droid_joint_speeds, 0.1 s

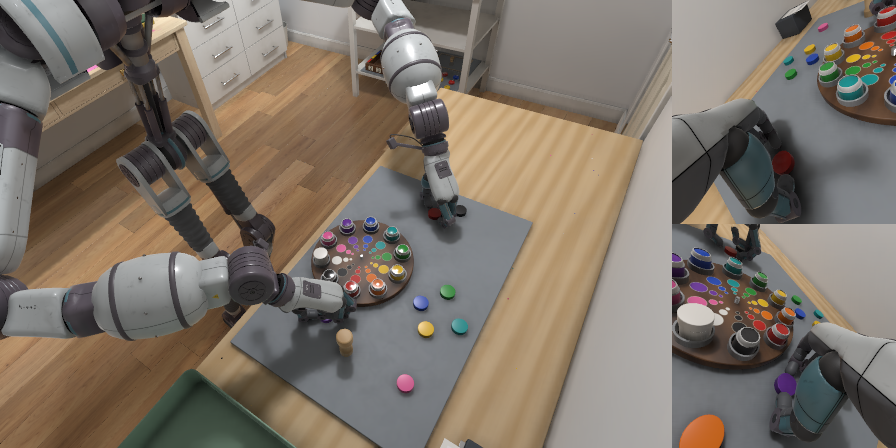R joints 46 52 -57 110 43 -49 19, 607 -176 8, 1 1 -100, 82 57 1, 15, tips 24 33 133, 26 83 134, 8 55 79. L joints 71 55 -83 98 56 -36 18, 683 224 11, 0 -1 -100, -82 57 0, 28, tips 24 -24 133, 25 -92 135, 9 -55 93. Torso joints 535. Base. Camera 930 -486 846, -42 50 -76, 82 56 -8

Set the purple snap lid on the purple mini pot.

[0.16, 0.08, -0.05, 0.21, -0.02, -0.19, 0.26, 0.91, 0.000, 0.000, 0.000, 0.000, 0.000, 0.000, 0.000, 0.000, 0.000, -0.02, -0.02, -0.01, -0.04, -0.01, 0.03, -0.01, 0.82, 0.000, -0.015, 0.000, 0.000, 0.015, 0.000, 0.000, 0.000, 0.000, 0.000, 0.000, 0.000, 0.00]
